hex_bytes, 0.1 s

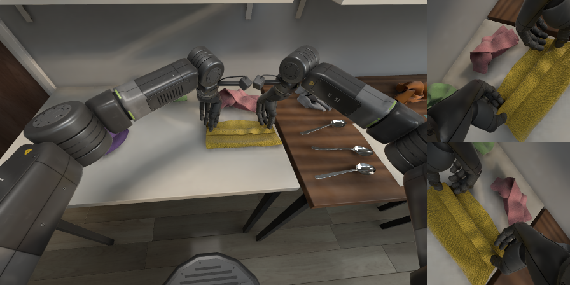R 191 434 424, 14 92 -36, -32 39 86, 20, tips 15 29 124, 21 65 125, 4 64 125, -13 63 122, -28 65 109. L 1 435 412, -9 92 -37, -21 -38 -90, 21, tips 15 -30 124, 21 -66 126, 4 -65 125, -12 -61 121, -28 -65 109. Base. Head -5 42. Camera 468, 1 79 61, 100 -1 0

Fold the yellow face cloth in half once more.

7ED8247F77A08037FBC948008008008008008008008008008008008008008008007F37EA7EB8478037F9C83800800800800800800800800800800800800800800800800800800800800
